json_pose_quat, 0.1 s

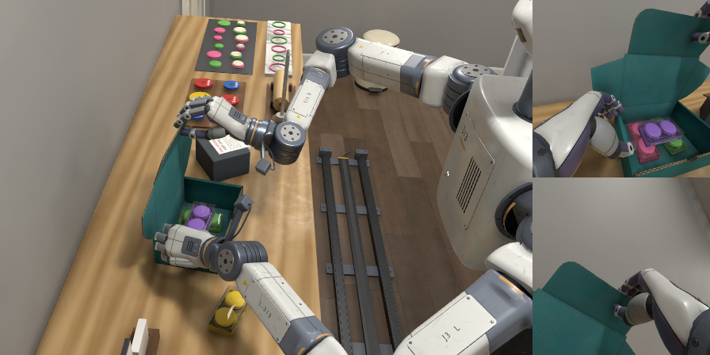R 664 -178 275, 89 -14 -43, 43 -7 90, 5, tips 15 37 124, 21 58 125, 4 55 125, -12 59 122, -28 65 109. L 638 -27 99, 9 -70 -71, -98 6 -19, 60, tips 16 -10 124, 21 -85 125, 4 -85 126, -12 -85 121, -28 -87 110. Camera 510 754 893, -3 -78 -62, -100 -2 7
{"right": {"position": [0.664, -0.178, 0.275], "rotation": [0.406, 0.644, 0.550, 0.345], "gripper": 0.005, "thumb": [0.015, 0.037, 0.124], "index": [0.021, 0.058, 0.125], "middle": [0.004, 0.055, 0.125], "ring": [-0.012, 0.059, 0.122], "little": [-0.028, 0.065, 0.109]}, "left": {"position": [0.638, -0.027, 0.099], "rotation": [0.212, 0.606, -0.698, 0.318], "gripper": 0.060, "thumb": [0.016, -0.010, 0.124], "index": [0.021, -0.085, 0.125], "middle": [0.004, -0.085, 0.126], "ring": [-0.012, -0.085, 0.121], "little": [-0.028, -0.087, 0.110]}}

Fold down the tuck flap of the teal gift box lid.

{"right": {"position": [0.653, -0.176, 0.252], "rotation": [0.458, 0.608, 0.519, 0.389], "gripper": 0.000, "thumb": [0.017, 0.051, 0.118], "index": [0.020, 0.049, 0.122], "middle": [0.004, 0.050, 0.122], "ring": [-0.012, 0.056, 0.121], "little": [-0.027, 0.062, 0.109]}, "left": {"position": [0.639, -0.026, 0.097], "rotation": [0.211, 0.606, -0.698, 0.318], "gripper": 0.063, "thumb": [0.011, -0.008, 0.124]}}
